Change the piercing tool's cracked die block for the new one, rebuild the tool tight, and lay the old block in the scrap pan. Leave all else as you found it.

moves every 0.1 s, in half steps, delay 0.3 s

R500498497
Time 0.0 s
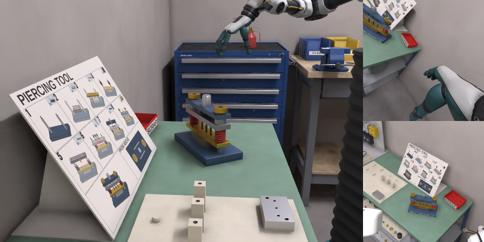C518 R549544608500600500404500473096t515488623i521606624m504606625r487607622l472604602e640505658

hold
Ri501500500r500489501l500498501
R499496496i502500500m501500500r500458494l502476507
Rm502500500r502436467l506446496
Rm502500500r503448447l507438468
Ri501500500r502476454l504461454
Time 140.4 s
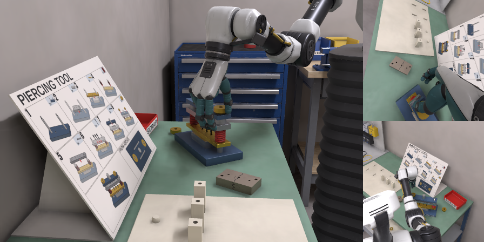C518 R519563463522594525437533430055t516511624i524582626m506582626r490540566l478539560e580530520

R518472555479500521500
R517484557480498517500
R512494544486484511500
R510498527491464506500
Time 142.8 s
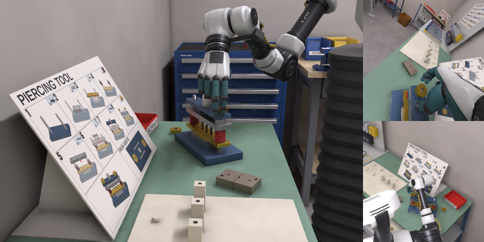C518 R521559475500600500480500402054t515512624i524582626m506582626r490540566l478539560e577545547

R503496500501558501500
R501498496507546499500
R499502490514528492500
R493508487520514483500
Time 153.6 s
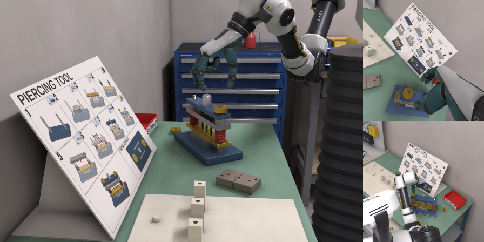C518 R518545480500600500401500483052t515513624i524581625m506580625r490540565l479539559e591543527

R451502590500464500500
R454514585500464500500
R460530579500466500500
R466550570499472499500
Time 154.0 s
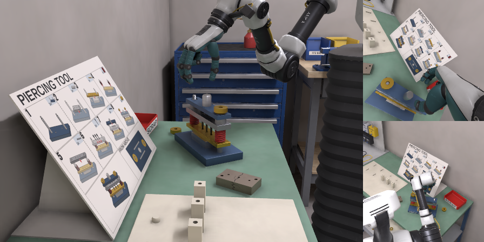C518 R509545497500600500409500459052t515514624i524580625m506580625r490540565l479539559e577546548

R470570561497480500500
R474584548497484500500
R478594541500486500500
R480596537500486500500
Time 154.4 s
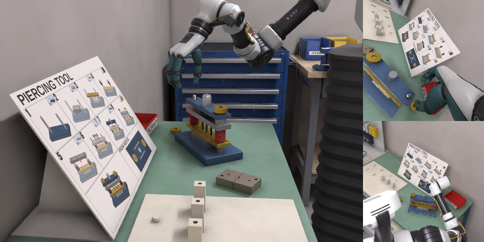C518 R500553513500600501421500439052t515513624i524580625m506580625r490540565l479539559e565539581

R481598535499486501500
R483586531499488501500
R488568525500492500500
R493538516500494500500
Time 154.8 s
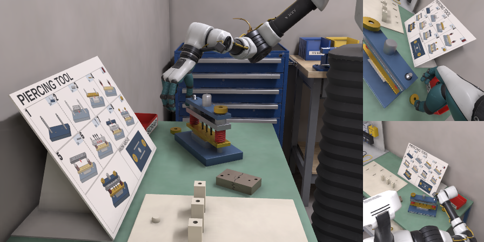C518 R495573522500600500428500431052t515513624i524580625m506580625r490540566l479539559e567537595

R497514506
hold
hold
hold
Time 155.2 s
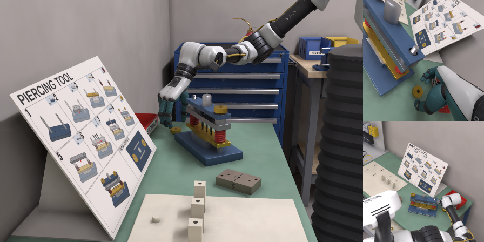C518 R492586526500600500432500427052t515513624i524580625m506580625r490540566l479539559e569538597

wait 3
R503496497
hold
hold
R501500499
R501510499
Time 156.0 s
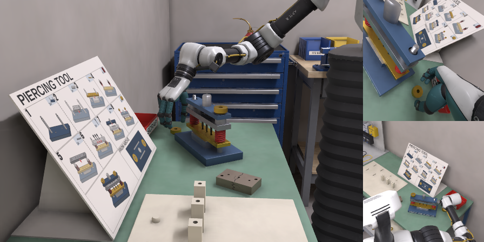C518 R492586526500600500432500427052t515513624i524580625m506580625r490540566l479539559e569538597

R501522499
R503526500
R503522500
R503512500
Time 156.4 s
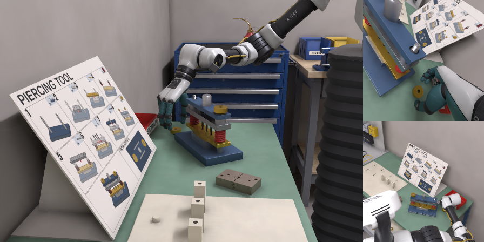C518 R492588526500600500432500427052t515513624i524580625m506580625r490540566l479539559e569539596

hold
hold
hold
Rt500505500i500495500m500495500
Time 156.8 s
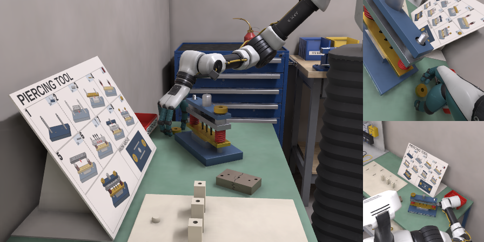C518 R492592526500600500432500427052t515513624i524580625m506580625r490540566l479539559e571541594

hold
Ri500495500
Rt500504500i500495500m500496500
Ri500495500m500496500
Rt500503500i500495500m500496500
Rt500504500i500495500m500496500
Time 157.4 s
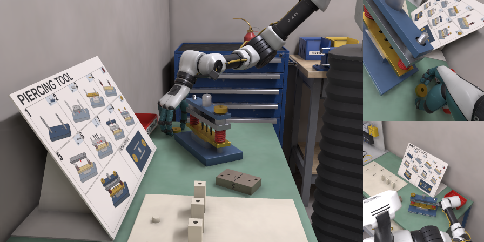C518 R492592526500600500432500427043t515518624i524576625m506576625r490540566l479539559e571541594

Ri500495500m500496500
Rt500504500i500495500m500496500
Rt500504500i499500500m500496500
Rt500499500m500496500
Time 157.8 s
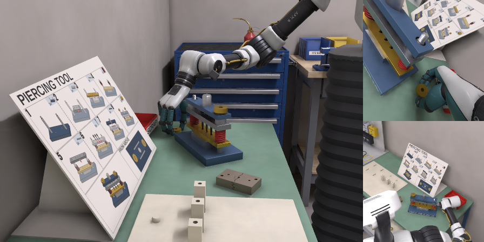C518 R492592526500600500432500427034t515521624i524570625m506571625r490540566l479539559e571541594

R501496499t500505499i499497499m500499499
R501486499t501514497i499491498m500495498r500500498l500501498
R503472500t501516496r500500497l501500497
R503444500t502517496i499491498m500493498
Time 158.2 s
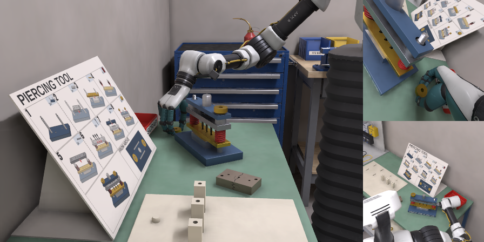C518 R492592526500600500432500427030t515523624i524569626m506568625r490540566l479539559e571541594

R503420500t502517496i499490498r500500497l501500497
R501402499t502519495i499488497m499491497r500500497
R504398499t502522493i498487496m499490496l500500498
R504394499t503524493i498486496m499490496r500500497l500500498
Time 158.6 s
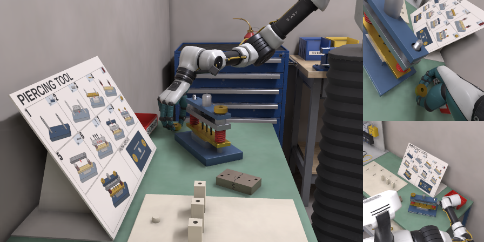C518 R492587526500600500432500427027t515525624i524567625m507567625r491540563l479539557e569539596

R504398496l500500498
R516414485500496500500r499501497l500501498
R531440469500488500500l500501498
R547468448500480500500
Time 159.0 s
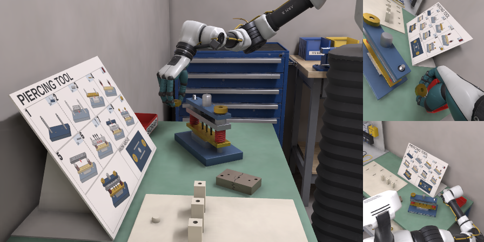C518 R492566526500600500432500427026t515525624i524567625m506566625r491540560l479539554e562527603

R558492434500474500500
R556504440500476500500r500502499l500501499
R543504455500482500500
R524500476
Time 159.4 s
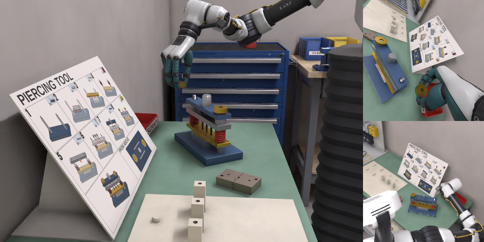C518 R497553520500600500438500422026t515525624i524567626m506566624r490541557l479540552e559524602

hold
hold
hold
hold
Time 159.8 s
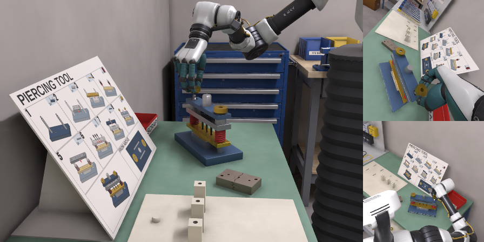C518 R506555510500600500449500414026t515525624i524567626m506566624r490542556l478541551e563534592

hold
R501504499499500499500
R500514500497500497500
R501518501
R501512501
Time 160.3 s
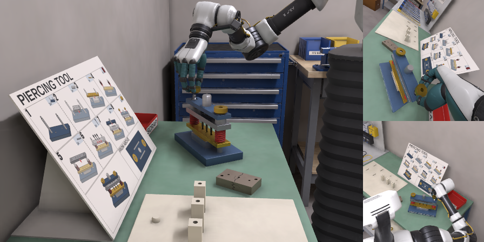C518 R506555510500600500448500414026t515525624i524567626m506566624r490542556l478541551e563534592

R503506500
R503500500500506500500
R501500499501544499500
R501500499501584499500
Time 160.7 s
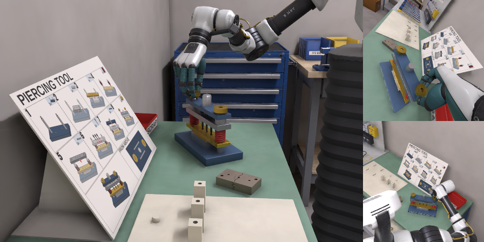C518 R506558511501600499449499414026t515525624i524567625m506566624r490542556l478541551e564534593

R501500499501606499500
R501500499501608499500
R503498497503576500500
R503498497503532500500i497486495m500492497
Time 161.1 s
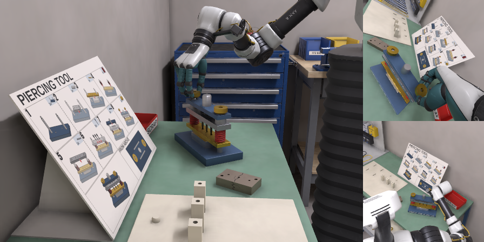C518 R506558511502600498425500433026t515525624i524566625m506565624r490542556l478541551e568541587

hold
hold
R501500499500492500500t503515496i499492498m500495498
R501500499500482500500t500503500i500498500m500499500
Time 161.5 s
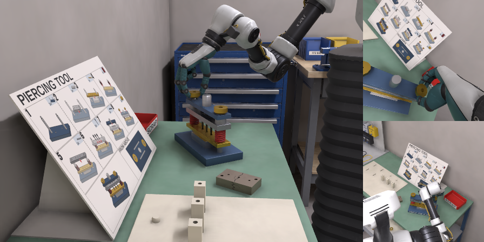C518 R506558511501600498402501480026t513525624i524566625m505566624r490542556l478541551e576549569

R501500499500458500500t499498500i501502500m500502500
R503500497500440500500t499497500i500504500m500504500
R500500494504448496500t500493499i500509500m500509500r500499501l500499501
R497502491510468490500t501487500i500515500m501516501r500497503l501498503
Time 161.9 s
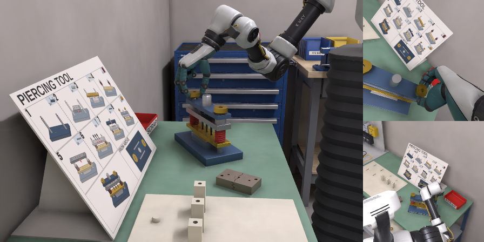C518 R506558511501600498403501474027t514524624i523567625m505565624r490542556l478541551e576549571

R493506490517486480500t501491500i500511500m501512501r500498506l501498505
R492508489520496472500i500506500l500499503
R490510490521500470500m500501500r500500503l500500502
R492510489520500472500r500500502l500500502
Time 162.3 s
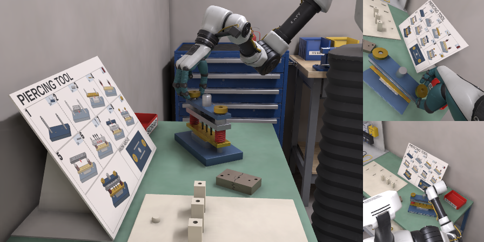C518 R505559510505600503417506444043t514517624i524576625m505575625r490541557l478540552e570544578

R495504469513500482500r500500502
R492498449t501501500r500500502
R474494450t502506500r500500502l500500502
R452494471t501510500r500500502
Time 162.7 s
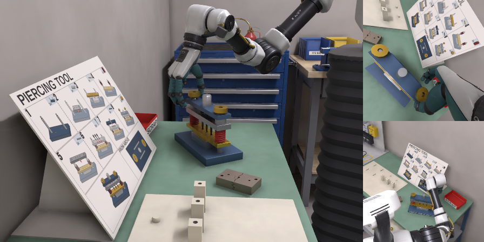C518 R504562509525595518422531445056t514511624i524582625m506582625r490540562l478539556e566540561

R448496507t498511500
R460498539t496508500l501500501
R492498558t494505500
R525498554t496501500
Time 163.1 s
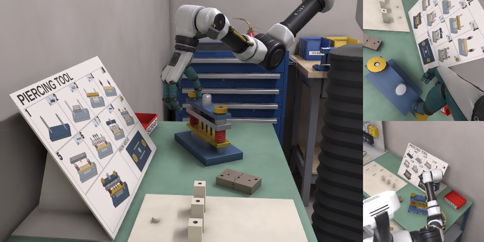C518 R499562500529594520424535446057t519509624i524582625m506581625r490540565l478539558e565534547

R552496527t497495500
R561496493t500491501
R544496459t504490501
R516496439t509493501
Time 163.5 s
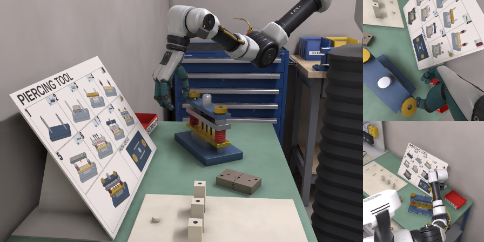C518 R495563509528594520423534446045t514521624i524582625m506581625r490540566l479539559e562535556

R479496445t512501501
R452496466t509509501
R445498504t503512500
R457498539t499511500
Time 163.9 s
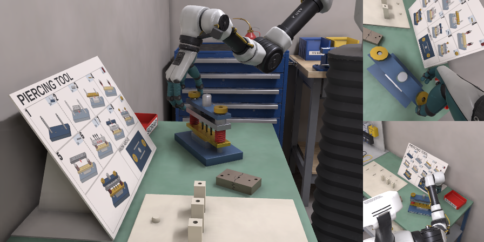C518 R503563505528594520424534445064t510502624i524582625m506581625r490540566l479539559e567539554

R491496557t493508500
R526498555t491502500
R554500529t491495500
R564500496t494487501
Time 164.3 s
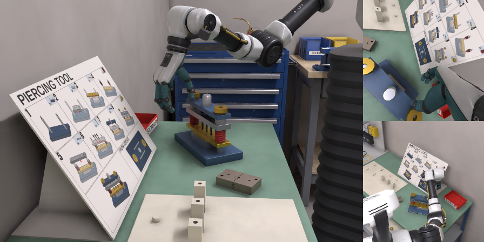C518 R494563502529594520423535446053t525514624i524582625m506581625r490540566l479539559e562532549

R548498461t500486501
R519496439t508490501
R482496442t512499501
R452496463t511508501
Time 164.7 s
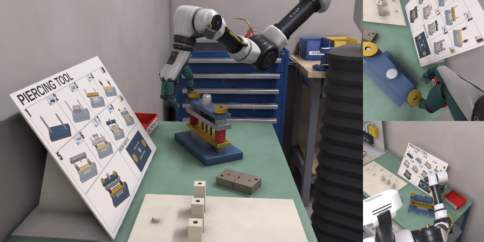C518 R500563510528594520423534446048t506519623i524582625m506581625r490540566l479539559e565538559

R443498502t504511500
R456498538t499511500
R491496559t494508500
R526496558t491503500
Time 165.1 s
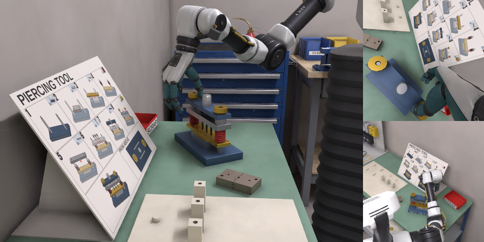C518 R500563500528594520424534446063t519503624i524582625m506581625r490540566l479539559e565535548

R555498530t492496501
R564498496t496489501
R547498459t501488501
R517496438t507492501
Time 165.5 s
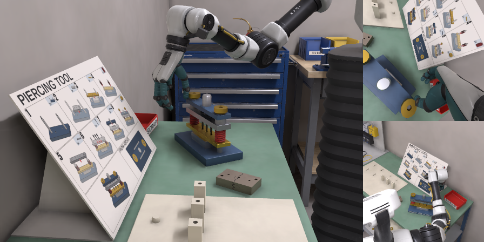C518 R495563509528594520423534446043t517524623i524582625m506581625r490540566l479539559e562535556

R481496443t510500501
R451496464t509508501
R445498504t503512501
R457496539t499511500
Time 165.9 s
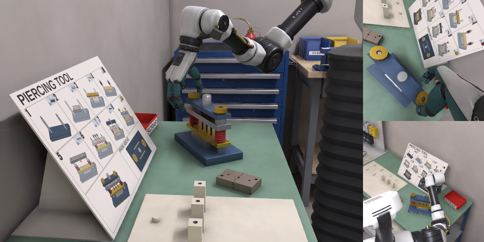C518 R503563505528594520423534446064t509502623i524582625m506581625r490540566l479539559e567539554

R490496558t494509500
R526496555t491503500
R554498529t492497500
R564500502t495489501
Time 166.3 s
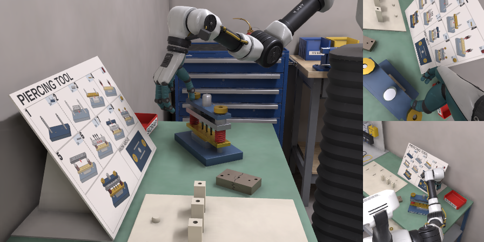C518 R494563502529594520423535446053t524514625i524582625m506581625r490540566l479539559e562533549

R551500489t501486501
R531496489t508488501
Rt508494501
R503498500t504498500
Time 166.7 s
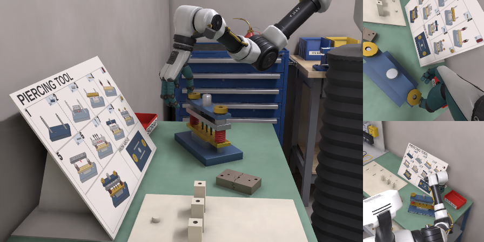C518 R500563510528594520423534446046t506521623i524582625m506581625r490540566l479539559e564538559

Rt501502500
hold
Rt500503500
hold
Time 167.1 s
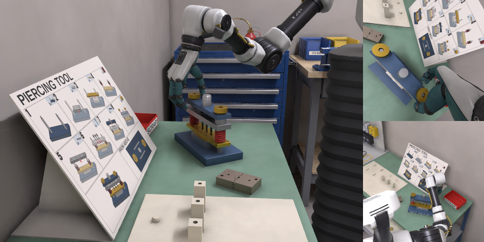C518 R504563508528594520423534446058t515509625i524582625m506581625r490540566l479539559e566540560

R506496500
R506496500
hold
hold
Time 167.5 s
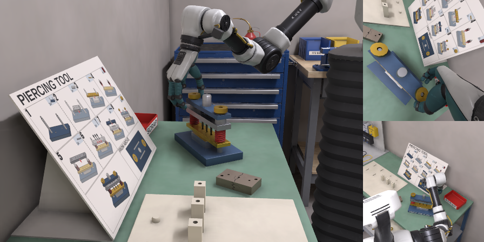C518 R504563509528594520423534446055t515512624i524582625m506581625r490540566l479539559e566540560

R503496483
R503496466
R496496459
R488494462
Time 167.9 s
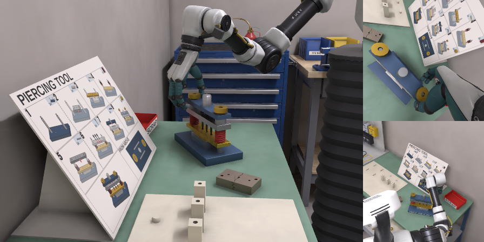C518 R504563509528594520423534446054t515512624i524582625m506581625r490540566l479539559e566540560

R492484472493500510500t500504500
R502474487486500520500
R511468517483500525500
R515464538481500527500t499500500
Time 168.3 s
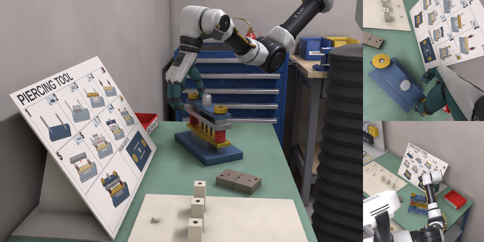C518 R503563501528594519423534446056t516511624i524582625m506581625r490540566l479539559e567538551

R521472547483500525500
R522484545484498521500
R518494533489484514500t500499500
R514498520493464507500
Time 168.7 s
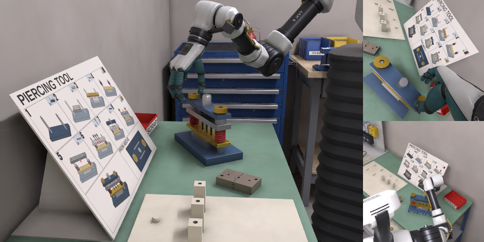C518 R504557504509599507419512443053t515513624i524582625m506581625r490540566l479539559e569543562

R508500509496436501500
R504500504499414499500
R501502501500432500500
R501508499499470499500
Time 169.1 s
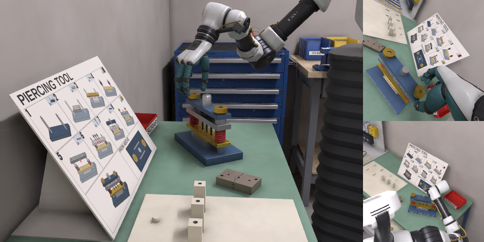C518 R507556510500600500430500429054t515512624i524582625m506581625r490540566l479539559e568541585

R501512496
R501510499500500500500
hold
hold
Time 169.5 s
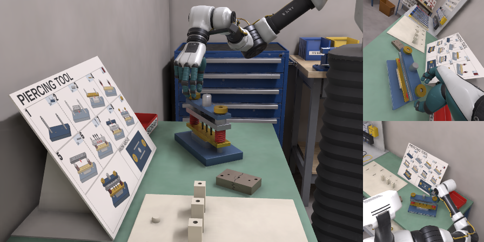C518 R507558511501600500462500408054t515512624i524582625m506581625r490540566l479539559e562532594

hold
hold
hold
R500498497
hold
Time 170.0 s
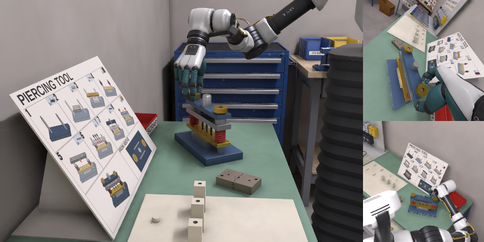C518 R507559511500600500461500408054t515512624i524582625m506581625r490540566l479539559e563533594

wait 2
Rt500505500i500495500m500495500
hold
Ri500495500m500495500
Rt500504500i500495500m500495500
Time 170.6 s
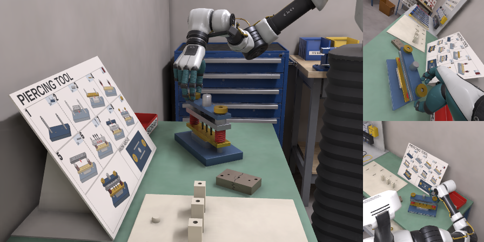C518 R506559511500600500461500408054t515512624i524582625m506581625r490540566l479539559e563533593

Rt500504500i500495500m500495500
Rt500504500i500495500m500495500
Rt500504500i500495500m500495500
Rt500504500i500495500m500495500
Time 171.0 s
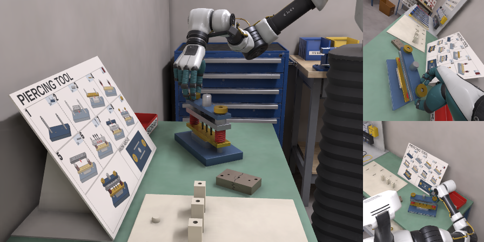C518 R506559511500600500461500408043t515517624i524576626m506576625r490540566l479539559e563533593

Rt500504500i500495500m500495500
Rt500505500i500497500m501500500
Rt500502500i500500499m500501500
Rt501512497i499493498m500494498r500500499l500500499
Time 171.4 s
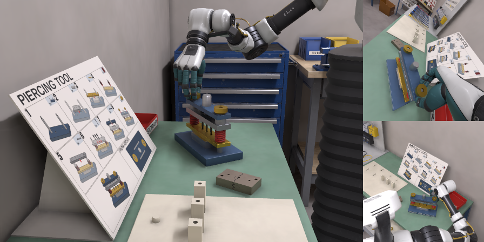C518 R506559511500600500461500408033t515522624i524570626m506570625r490540566l479539559e563533593

Rt502525492i498486496m499486495r500500497l500500498
R503498500500506500500t502526491i498485496m500485494l501500497
R503496500500540500500t502523493m500488496r500500497
R503496500500578500500m500488496r500500497l501501498
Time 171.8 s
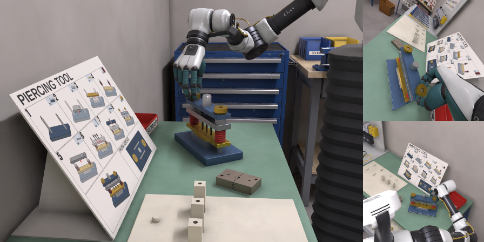C518 R506559511500600500461500408028t515525624i524569625m506569625r490540565l479539559e563533593

R501496499501598501500t503524492i498486496m499487495l500500498
R501496499501604501500t504528490i498484495m499485494r500500497l500500498
R501496499501608501500t504532488i498482495m499484494r500500497l500500498
R501496499501612501500t507533487i497482494m500484493l500501498
